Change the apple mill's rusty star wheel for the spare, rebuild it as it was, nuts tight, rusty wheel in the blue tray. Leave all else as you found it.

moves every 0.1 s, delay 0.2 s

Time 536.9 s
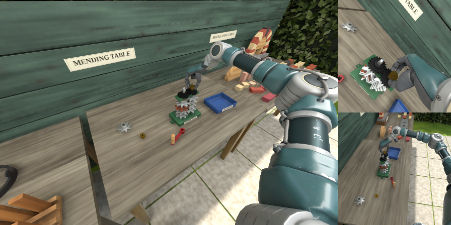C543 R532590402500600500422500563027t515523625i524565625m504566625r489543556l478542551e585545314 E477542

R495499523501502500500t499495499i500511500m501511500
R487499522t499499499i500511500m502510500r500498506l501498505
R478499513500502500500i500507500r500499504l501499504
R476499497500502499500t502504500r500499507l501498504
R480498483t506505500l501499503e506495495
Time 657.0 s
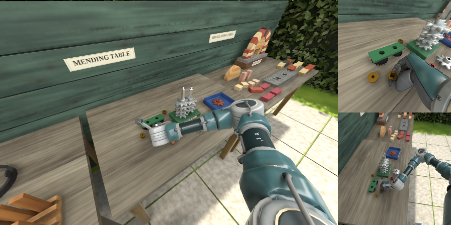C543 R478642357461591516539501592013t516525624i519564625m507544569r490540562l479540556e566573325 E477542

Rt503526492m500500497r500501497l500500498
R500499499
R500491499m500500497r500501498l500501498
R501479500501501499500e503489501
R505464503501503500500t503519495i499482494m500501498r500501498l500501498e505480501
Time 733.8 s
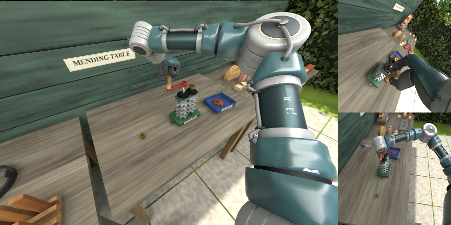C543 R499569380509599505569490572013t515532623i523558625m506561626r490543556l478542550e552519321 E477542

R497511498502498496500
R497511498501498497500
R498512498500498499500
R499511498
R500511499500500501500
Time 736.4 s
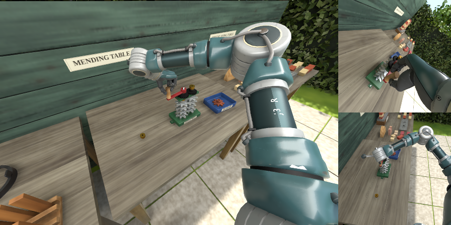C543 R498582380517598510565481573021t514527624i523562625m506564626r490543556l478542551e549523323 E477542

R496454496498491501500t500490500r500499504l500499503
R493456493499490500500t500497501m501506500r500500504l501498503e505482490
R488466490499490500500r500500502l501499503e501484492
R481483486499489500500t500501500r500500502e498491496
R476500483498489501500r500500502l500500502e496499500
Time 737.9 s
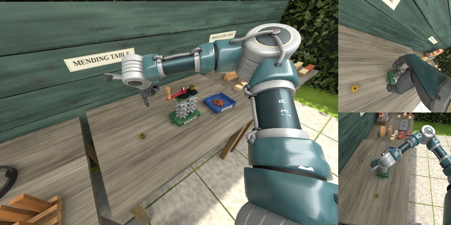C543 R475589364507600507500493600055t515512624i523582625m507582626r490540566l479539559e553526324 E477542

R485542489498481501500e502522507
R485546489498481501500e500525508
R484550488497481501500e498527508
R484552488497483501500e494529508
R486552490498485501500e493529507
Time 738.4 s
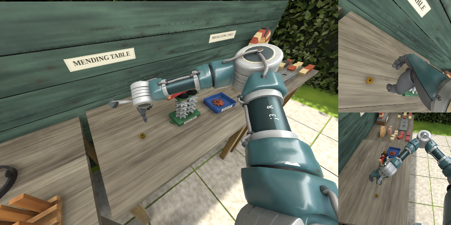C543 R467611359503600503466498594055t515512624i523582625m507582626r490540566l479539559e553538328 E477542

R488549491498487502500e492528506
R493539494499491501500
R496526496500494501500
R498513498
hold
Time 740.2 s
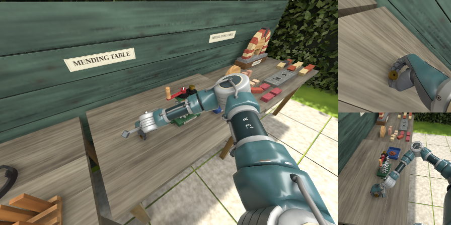C543 R462642355500600500445500583026t514525625i523566626m507566626r490540566l479539559e549554331 E477542

Rt502515496i499494498m499493497r500500497l501501498
Rt503520494i499492497m499491496
R500501499r500500497l501500497
Rt502519495i499491498m500490497r500500497l500500498
Rr500500497l500500498
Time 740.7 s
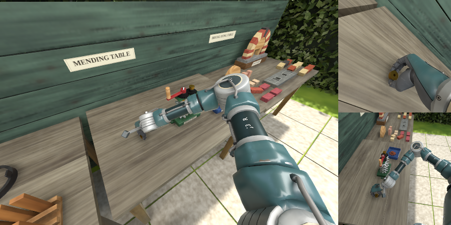C543 R462642355501600500445501583022t515527624i523564625m506564625r490540563l479540557e549554331 E477542

Rr500500497l500500498
Rm500491496r500500497l500501498
R500499498
R500490498r500501498l500501498
R500478499t501516496i499494498m500492497l500501498e502485499
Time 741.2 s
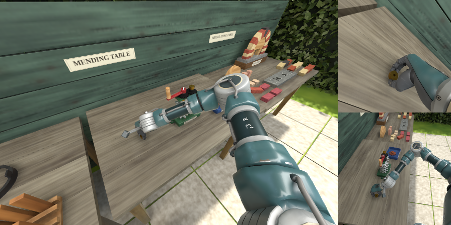C543 R462642355501600500445500583022t515526624i524563625m506564625r491540559l479540554e550554331 E477542

R500463500t501513497i499495499m500493498r499501498e506474497
R502453500r499501499l500501498
R505447501t501515496i499494498m499492497
R507443504t501517495i499492497m499491496r500502499e514470491
R509443506t501519495i499491497m499490496e516469489
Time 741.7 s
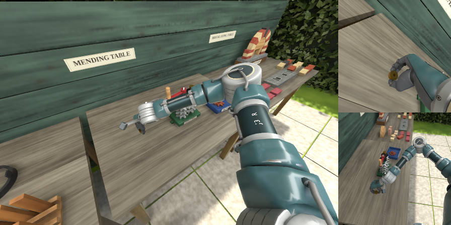C543 R464624356500600500445500583023t515526624i524564626m507564626r490541556l478542551e554543328 E477542

R511444507
R516445509i499492498
R519447512
R524450515e522485486
R527453518e522488486
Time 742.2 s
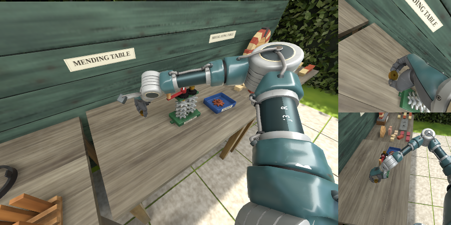C543 R471596361500600500445500583022t515527624i524563625m506564626r490543556l478542550e564530322 E477542

R531457520e522493487
R534461522e521498489
R537467524500499499500e520501490
R540472526e519504491
R543478528e518507492
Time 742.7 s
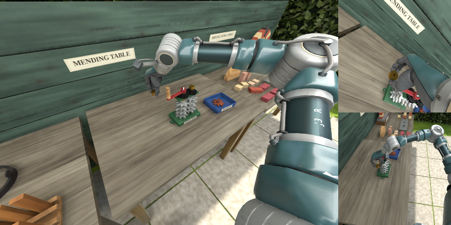C543 R487575372501600500444500583022t515527624i524563625m506564626r490543556l478542550e575527315 E477542

R545485530e517509493
R545495530e515510494
R544504529
R539516525
R531524520
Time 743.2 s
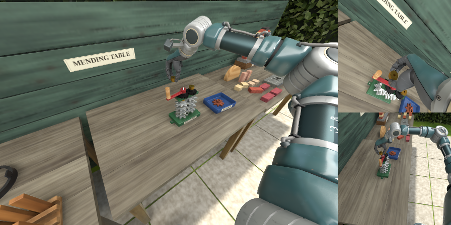C543 R510570387501600500444501583022t515527624i524563625m506564626r490543556l478542550e583531312 E477542

R519525512
R508520505
R502511500
hold
hold
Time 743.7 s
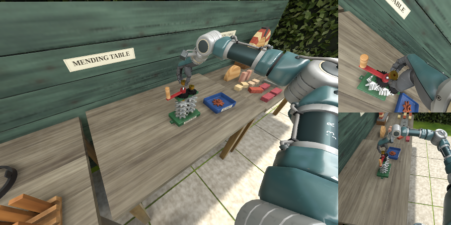C543 R519580394501600500444501583022t515527624i524563625m506564626r490543556l478542550e586537311 E477542

R499499499
hold
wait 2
R499504498501500502500
R499508497501500504500
R500511497
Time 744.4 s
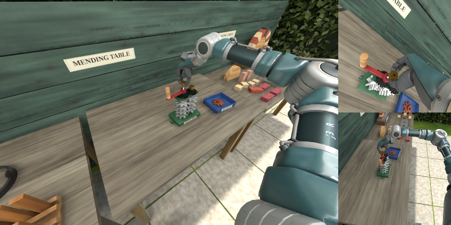C543 R519580394501600500444500583022t515527624i524563625m506564626r490543556l478542550e587538311 E477542

R499509498t502518495i498491497m500490496
R499506498
hold
R499499498
hold
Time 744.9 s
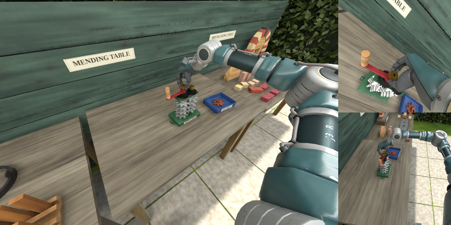C543 R519585394498600501444498583023t514526624i524564625m506565626r490543556l478542550e588540311 E477542

Rt502514496i499494498m500493497
Rt501505499i500498499m500497499
Rt500499500i500501500m500501500
R499498498t500499500i500501500m500501500
R499498499t500498500i500502500m500502500
R496498504500500499500t500498500i500502500m500502500e493495504
R492498508499500497500t500495500i500506500m500506500r500499501l500499501
R483498507t501490499i500511500m500511499r500499502l501497503
R476499505500498499500t501493499i500511500m500510499r500498506l500499504
R477499510t502498499r500499504l500499503
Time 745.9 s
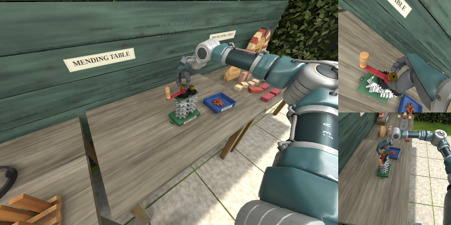C543 R517584396500600500444500583039t514515625i524569625m506570626r490542556l478541551e583537314 E477542

R485499518500498500500t501503500m500502500r500498504l500499506
R500499521500498500500t499506500r500498503l501499504
R515500518501497500500t496507500r500499503l501500504
R525500506501497500500t493505500r500500502
R527501492t491500500
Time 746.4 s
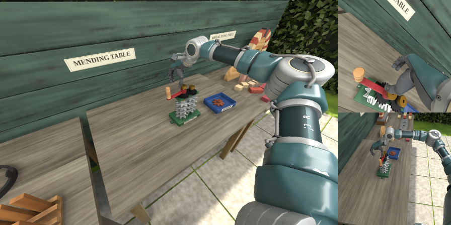C543 R511584403500600499441501581050t522513624i524578625m506578625r490539563l479539558e576538319 E477542

R517502478500498500500t494494500r500501502e521500487
R502501472500497500500t498490501e517500489
R485499477500497500500t501491501e505498496
R475500488500497500500t503494501
R475501503t505498501
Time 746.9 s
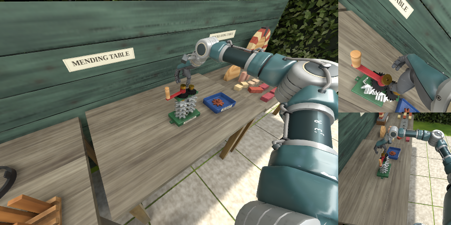C543 R517584397500600500438500578049t509514624i524578625m506578625r490540566l479539559e583538314 E477542

R481500515500498500500t506504501
R496500522500498500500t503508500
R510501521500497500500t499510500
R523500510t495507499
R527501497500498500500t493502500
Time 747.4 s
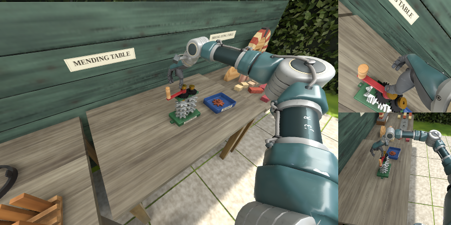C543 R510584402500600499435500576051t521512625i524578625m506578625r490540566l479539559e576539320 E477542

R521501483501498500500t493496500
R509501474500497500500t496489501
R492500474500497500500t501487501
R478499482500497500500t505490501e498496500
R474500497t507495501
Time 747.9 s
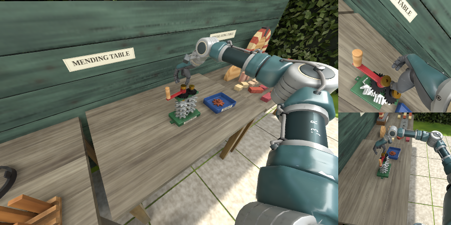C543 R517585398500600500431500573045t509517624i524578625m506578625r490540566l479539559e583540314 E477542

R477500511500498500500t506501501
R491501520500498500500t504505500
R505500522500498500500t500507500
R519500514500498500500t496507500
R526501503501497500500t492503500
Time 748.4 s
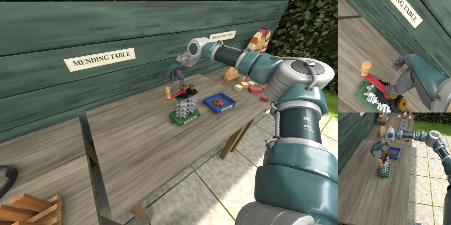C543 R509585401500600499429500570054t522509625i524578625m506578625r490540566l479539559e576539320 E477542

R525502487501497500500t491498500
R518502476500497499500t492490500
R511502471t498484501e521502487
R506501474500498500500t504484501e517501489
R502500485t504493501e510500493
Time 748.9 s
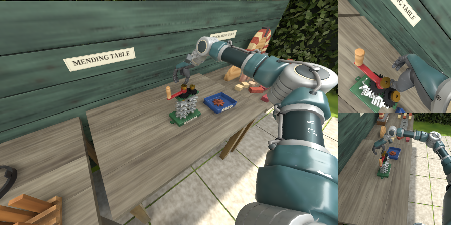C543 R518585398500600500426500567043t509520623i524578625m506578625r490540566l479539559e584541314 E477542

Rt503501500
R500500499t502505500
hold
hold
hold
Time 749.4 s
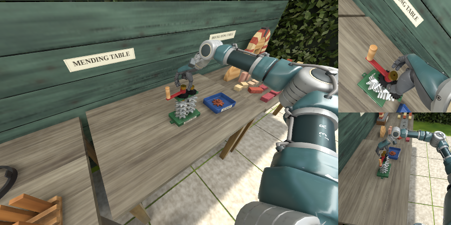C543 R519586394500600500425500566049t515514624i524578625m506578625r490540566l479539559e586541313 E477542

hold
hold
R493499503
R486499507
R479499503
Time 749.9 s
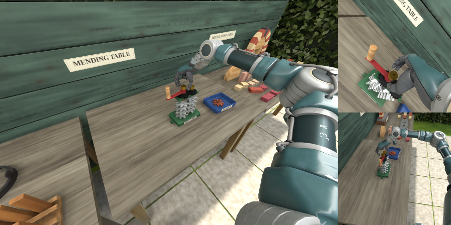C543 R518585394500600500425500566048t515515624i524578625m506578625r490540566l479539559e586541313 E477542

R476499498
R477499505t501507500
R483499517t501510500
R500500523t499511500
R516500520t495509500
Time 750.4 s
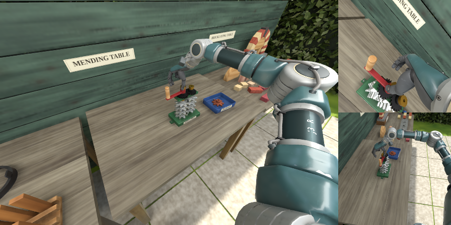C543 R509585398500600500425500566052t519511624i524578625m506578625r490540566l479539559e577540319 E477542

R527500504t494505500
R526500487t494499500e521501488
R512501475t496494500
R497500470t501488501
R493500473t506487502
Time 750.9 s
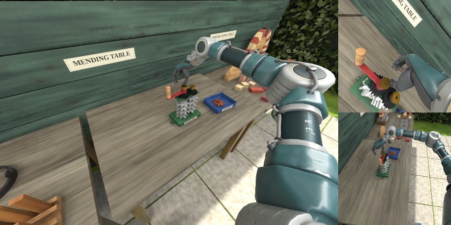C543 R517585399500600500425500566036t507526623i524578625m506578625r490540566l479539560e582541315 E477542

R497499479t512492501
R506500493t509497501
R512501503t503500500
R509501505t500502500
hold
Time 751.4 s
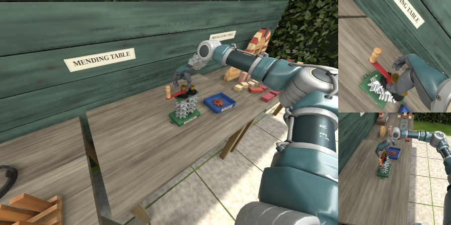C543 R518586393500600500425500566051t517512625i524578625m506578625r490540566l479539559e587542313 E477542

Rt499502500
hold
R500499498
hold
R497499501
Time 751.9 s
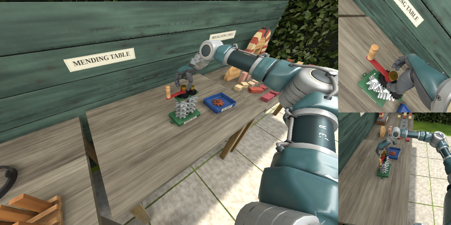C543 R519586394500600500425500566048t515515624i524578625m506578625r490540566l479539560e587542313 E477542

R490498506
R483498505
R478499499
R477499499e487494507
R478499509t501508500
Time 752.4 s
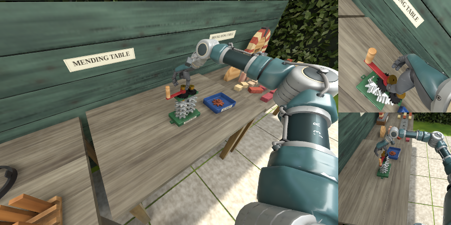C543 R514585395500600500425500566054t514509625i524578625m506578625r490540566l479539559e582541316 E477542

R481499515t500509499
R483500512t497511499
R491499497t497507499
R500498480t499500500
R513498473t500497500
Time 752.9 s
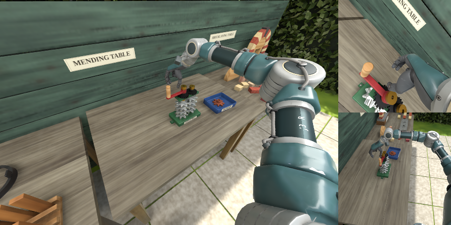C543 R506586399500600500425500566044t515519624i524578625m506578625r490540566l479539560e575539319 E477542

R523499478t500496501
R528500490
R528501502
R522501507e505502497
R511500504
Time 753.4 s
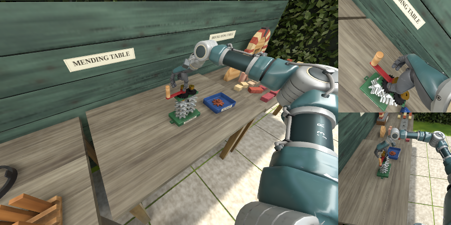C543 R516585392500600500425500566048t515515625i524578625m506578625r490540566l479539559e586542313 E477542

hold
hold
hold
Rt500506500i500495500m500495500
Rt500512500i500489500m500489500
Rt500513500i500488500m500488500
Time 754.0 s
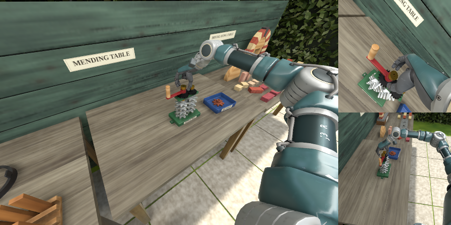C543 R519586393500600500425500566048t515515625i524578625m506578625r490540566l479539560e587541313 E477542

Rt500512500i500488500m500488500
Rt501504499i499498500m500499500
Rt502517494i499494498m499494497r500500498l500500498
Rt504533485i498487494m499486492r500500497
R499499499t505542479i497481492m499481490l501500497
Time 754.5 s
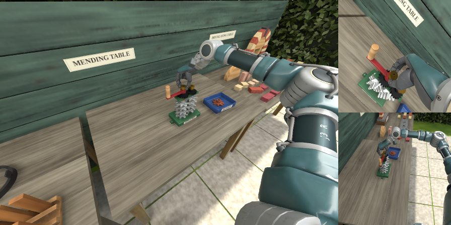C543 R519585393500600500425500566024t515526625i524565626m507567626r490540566l479539559e587541313 E477542

Rt505540480r500500497
Rt505541480i497480493m499479491r500500497l501501498
Rr500500497l500500498
Rr500500497l500500498
R499498500500507500500t504541479l500500498
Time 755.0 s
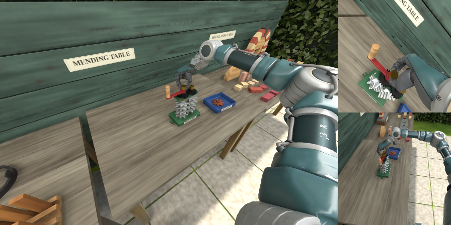C543 R519586393500600500425500566020t516529624i523564625m505565624r490540561l479540556e586541313 E477542

R499498500500519500500r500501497l500501498
R499498500501528500500
R500498499501532500500
R500498499500533500500r499501499l500501498
R500499500500533500500t503538481i497482493m501481491r499501499e492487502
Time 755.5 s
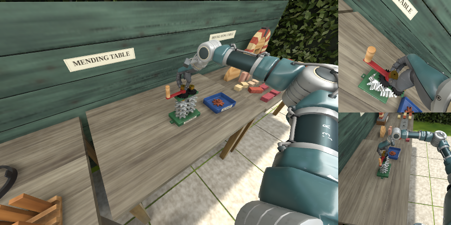C543 R519586394500600500445500584020t515529624i523563625m505565625r491541558l479541553e587539312 E477542

R500498499501532500500t502531487i498486495m501485493r499501498
R500498499501532500500t502534485i498485494m500484492r500501499l500501499
R499499499500533500500t503536484i498484494m499482492r500502499
R500499499500533500500
R500499499500532500500t504537482i497483493m499481491r500501500e476488511
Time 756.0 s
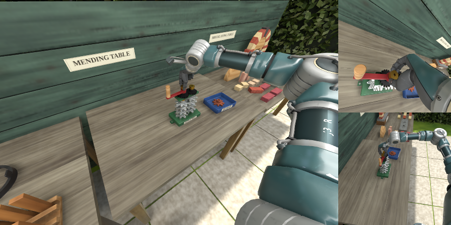C543 R519586393500600500499500600020t514529624i524563625m506566625r490542556l478542551e582533314 E477542

R500499499500532500500t505539481i497482493m499480490
R500498498499532500500
R500499498499532500500t506541479i497481492m499479489
R500499498500529500500
R500498498500524500500m498479490e476496508
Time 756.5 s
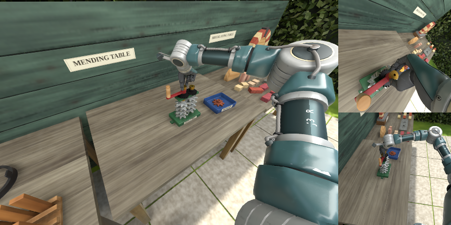C543 R519586393500600500553500585020t514529624i525563625m507566625r490543556l478542550e569529319 E477542

R500498497500520500500i496482493
R500498497500518500500
R500499497500518500500
R500499497499518500500
R500499496499518500500
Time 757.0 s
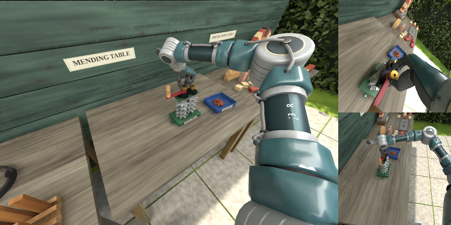C543 R519586393500600501582500558020t513530624i523563625m505566625r490543556l478542550e560528322 E477542

R500499496499518500500
R500499496500518500500
R500499496500519500500e480503505
R500499495499516500500t510540480m500477489
R500499495499511500500
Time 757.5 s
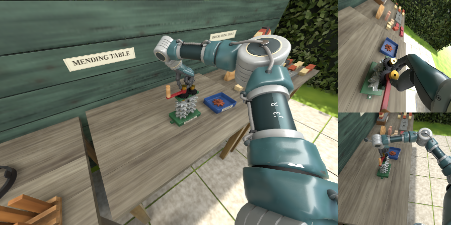C543 R519586393500600501596500529020t510530623i523563625m506567625r490543556l478542550e551529324 E477542

R500499494499508501500
R500499495499507501500t514540480m495476489
R500499495499506500500
R500499494499506500500t516540480m496475488
R500498497500499500500
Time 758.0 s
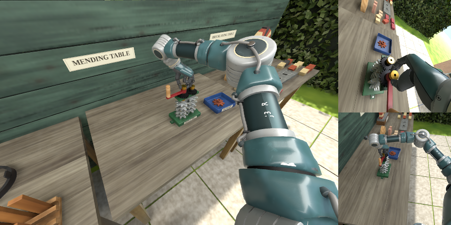C543 R519586393500600501599500513019t507530623i524562624m507568625r490543556l478542550e547530325 E477542

hold
Rt517540479i496482492
hold
hold
Rt513532487i496486495m498482492
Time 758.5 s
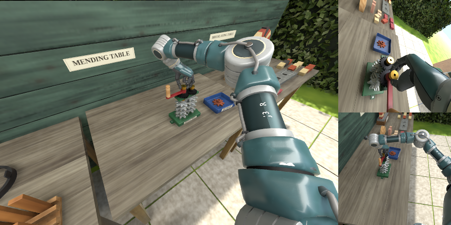C543 R519586394501600501599499513019t510530623i526562624m507566625r490543556l478542550e547530326 E477542

Rt505511498i498495499m499493498
Rt500499500i500501500m501500500
R500498498t500499500i500501500m501501500
Rt501499500i500502500m501502500
R499497499t501499500i499502500m500502500
R499489499t502494500i499506500m500505500r500499501l500499501
R501479498t504487500i499513500m500512499r500499502l501497503
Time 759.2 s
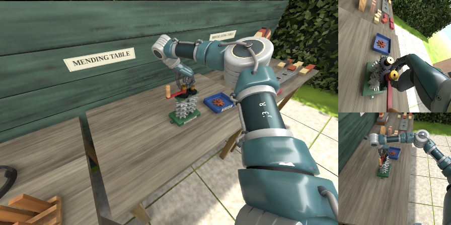C543 R519585394500600501599500513024t509527624i526564625m507569625r490543556l478542550e547530326 E477542

R507466494500496500500t504485500i498518500m500515500r500498506l500499504
R514459491500491500500t503484500i499518500m500517500r500499504l501498504
R524467487500486500500t502488500i499512500r500499506l501499505e534482485
R530481485500483500500m500505500r500499505l500500503
R533491483500481500500m499500500r500498503l500500503
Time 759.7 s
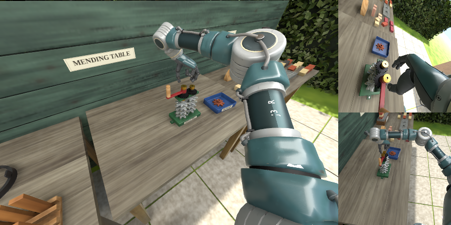C543 R523571392500600501598500521062t514509624i524585625m507588625r490541561l478540555e555523322 E477542

R532493483500480500500m500499500r500500502
R532493483500480499500m500499500r500500501
R532493483500480499500l500500501
R532493483500480500500
R533493483500481500500e543514473
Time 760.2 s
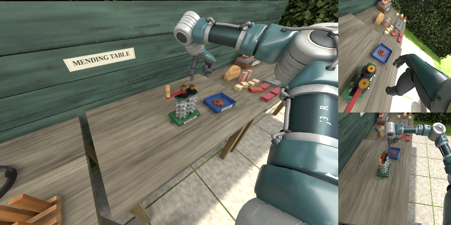C543 R540566385500600500585499552070t514504624i524589625m506590625r490540566l478539559e580524311 E477542

R532493483500482500500
R528494484500483499500
R522496488500486499500l501500500
R514497492500491500500
R507498495500496500500
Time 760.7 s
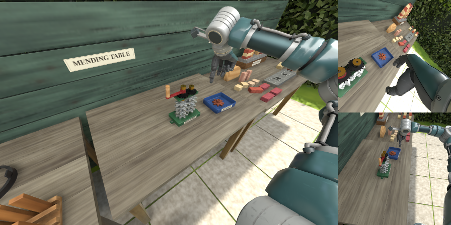C543 R555564377500600500564499577070t514504624i524589625m506590625r490540566l478539559e598533299 E477542

hold
hold
R499499499500500500500
hold
hold
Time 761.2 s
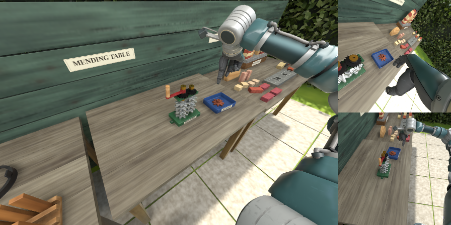C543 R558563376500600500559499581070t514504624i524589625m506590625r490540566l479539559e600534297 E477542

hold
hold
hold
hold
hold
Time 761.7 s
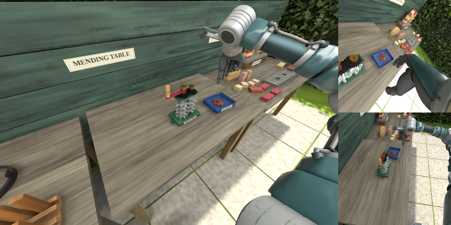C543 R558563376500600500559500581070t514504624i524589625m506590625r490540566l479539559e600534297 E477542

done
